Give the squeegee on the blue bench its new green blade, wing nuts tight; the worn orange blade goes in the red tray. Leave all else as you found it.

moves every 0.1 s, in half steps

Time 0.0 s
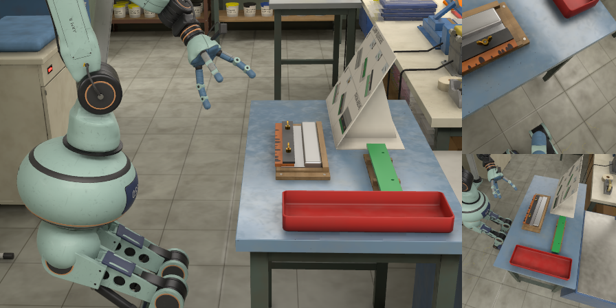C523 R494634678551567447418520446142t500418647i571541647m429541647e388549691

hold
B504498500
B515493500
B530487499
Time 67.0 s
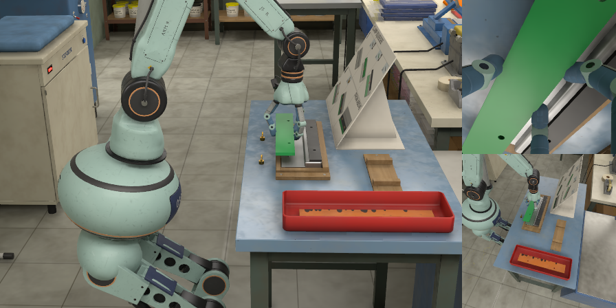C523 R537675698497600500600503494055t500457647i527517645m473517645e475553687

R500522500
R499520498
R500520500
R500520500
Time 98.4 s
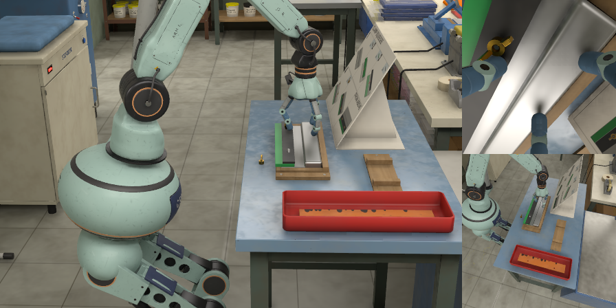C523 R548676714500600501600500494075t500459646i542524647m459524646e485558693

R475502532t500493501
R491502542t500492501
R509500542t500494500
R525500530
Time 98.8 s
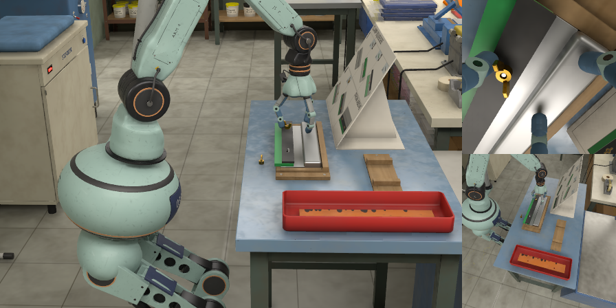C523 R546677721500600500600500495082t500449647i542524647m459524646e485558695

R535500514
R537500494t500503500
R530500475
R514500465t500506500
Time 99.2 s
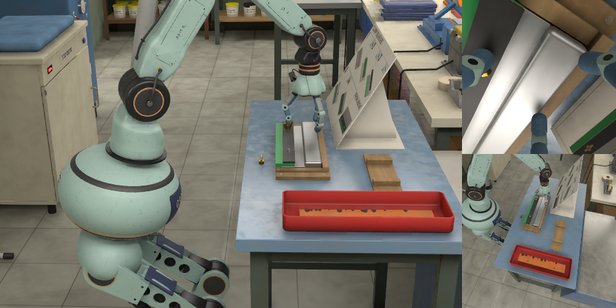C523 R552676722500600500600500494084t500446647i542524647m459524646e489561696

R498502459t500506500
R479502459t500505500
R466500474t500502500
R461502496t500499500
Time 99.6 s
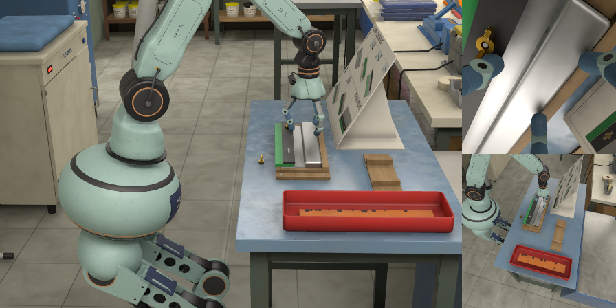C523 R550676714500600501600500494077t500457646i542524647m459524646e486559693

R463502515t500496500
R475502532t500494500
R490500540t500494500
R507500539t500495500
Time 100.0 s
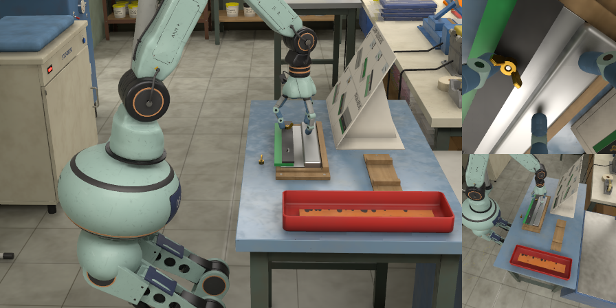C523 R545677719500600500600500495080t500452646i542524647m459524646e484558694

R521502530
R529500515
R530500499t500503500
R524500489t500504500
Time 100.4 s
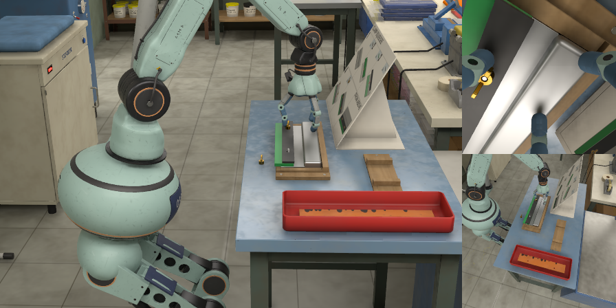C523 R550677723500600500600500494084t500447646i542524647m459524646e488560696

R517500485t500506500
R512500483t500507500
R508500483t500508500
R504500485t500509500
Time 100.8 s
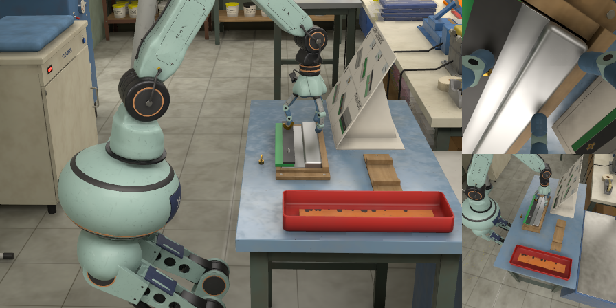C523 R553677721500600501600500493083t500447647i542524647m459524646e489560695

R501500484t500510500
Rt500510500
Rt500510500
R501502488497494499500t500510500
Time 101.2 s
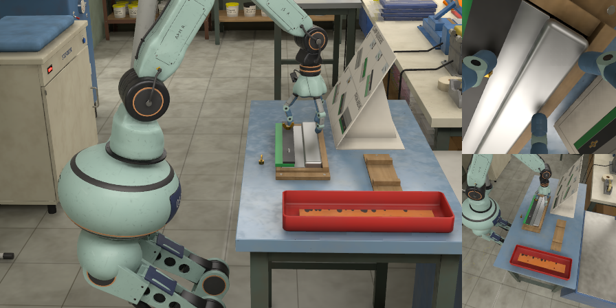C523 R553677720500600501600500491082t500449647i542524647m459524646e489560695

Rt500511499
hold
R502502490t500510499i495497498m505497498
R498500501t500513493i490494491m510494491
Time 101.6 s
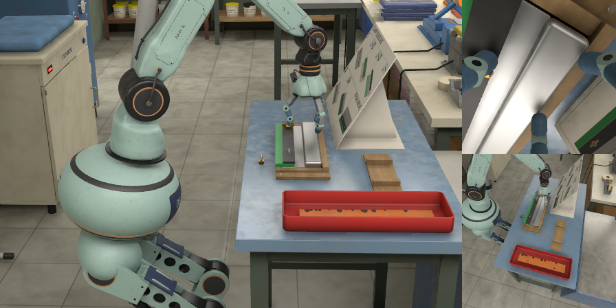C523 R553677720500600500600500491080t500450647i541524646m460524646e489560695

R495496513t500512493i490494490m512493488
R491482518t500512491i489494489m511493489
R484466512t500513490i490494493m510494494
R470462488t500510493i491495496m503498498
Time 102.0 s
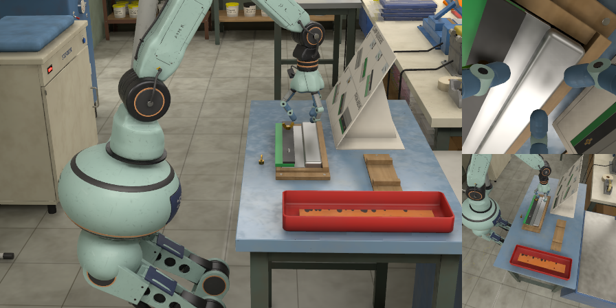C523 R551673723501600500600499494047t500466637i527515634m474515633e486559695

R457468456t500507496i498499499m505497500
R444486427t500504499i497498500m503498500
R435506409t500504500i498499500
R433514403t500499501i491495496m508496496
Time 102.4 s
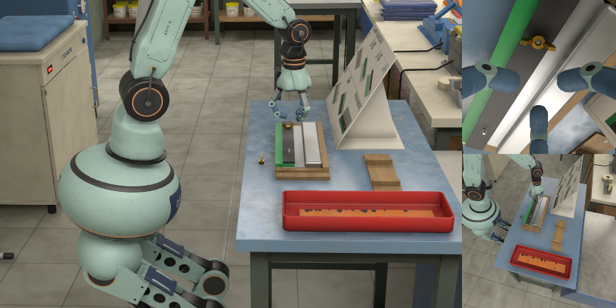C523 R539670709501600500600499494035t500474633i522513633m479512633e474553689

R431516400t500502500i499500500m500500499
R429516400m499501500
R431516404t500502499
R440522413
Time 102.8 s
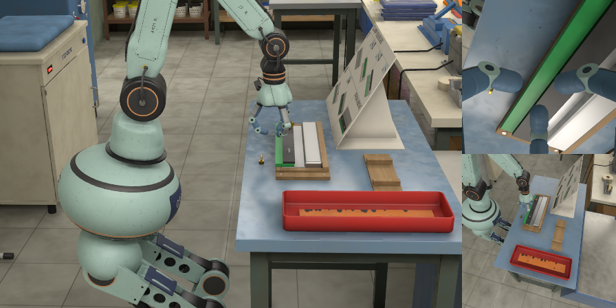C523 R524673688501600501600499494032t500475633i521512633m480512632e462549685

R451530428
R472536458
R490538483
R499524498
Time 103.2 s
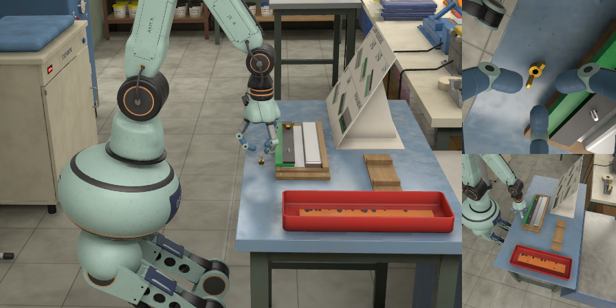C523 R517680678501600500600499494033t500476633i521512633m479512632e463549684

hold
hold
R500500500
R500502500
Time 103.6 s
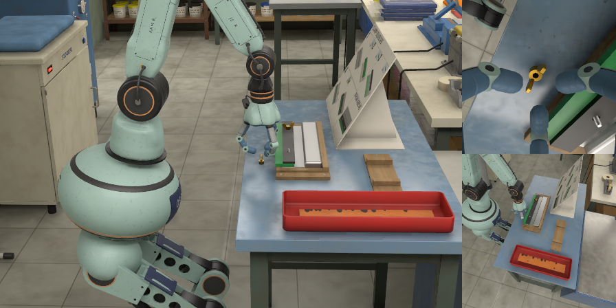C523 R517681678501600500600499494033t500476633i521512633m479512632e464549684

R500512500500504500500
R499520498501508502500
R499526498
R500528500
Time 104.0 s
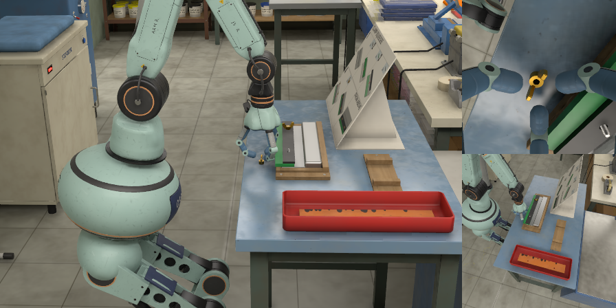C523 R517685678500600500600500491033t500476633i521512633m479512632e468551683

R498526501
R500522500
hold
hold
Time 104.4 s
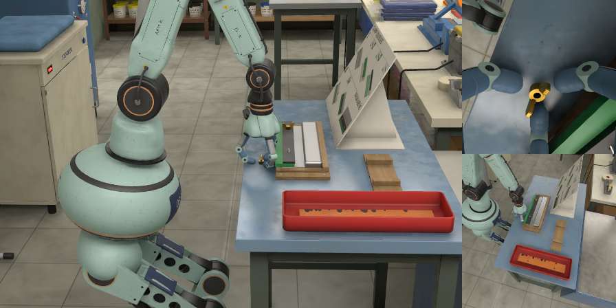C523 R517689678500600501600500491032t500476632i521510632m479512632e472552683

R502504499
R502504499498502501500i500503500
hold
Ri500504501m499500501
Rt500505501i496500501m503498501
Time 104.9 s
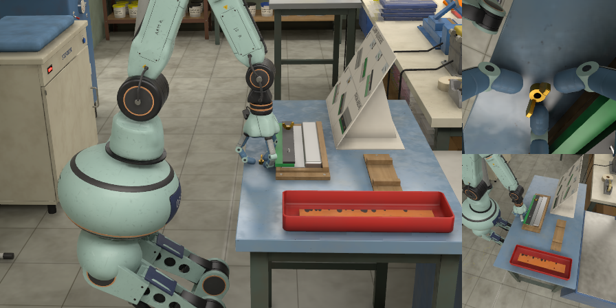C523 R517689678500600500600500491032t500476632i521511632m479512632e472552683

hold
Ri495499500m504497500
Rt500503500i495499500m504497500
Rt500503500i495499500m504498500
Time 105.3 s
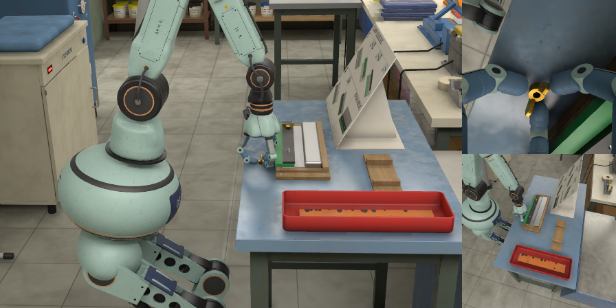C523 R517689678500600500600500491022t500481632i517509632m483510632e472552683

Ri496499500m504498500
Rt500503500i496499500m504498500
Rt500503501i496498501m504498501
Rt500503501i496498501m504498501
